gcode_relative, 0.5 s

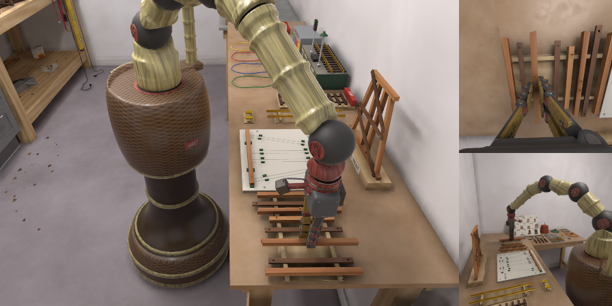R 784 -75 61, 1 1 -100, -75 66 0, 12. Camera 1008 -526 690, -58 52 -63, 67 74 -1

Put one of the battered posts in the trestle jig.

G91 G1 X-74.4 Y64.5 Z13.4 A0.0 B0.5 C-2.8 S0.1
